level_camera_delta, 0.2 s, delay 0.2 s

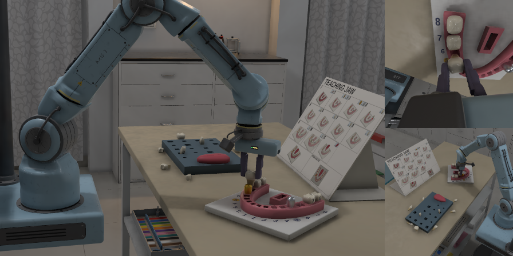R 146 408 1298, 0 100 1, 90 0 -44, 26. Base. Camera 494, 1 23 97, 100 -3 0

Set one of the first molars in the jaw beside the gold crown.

R501508500501499501495 B500500500
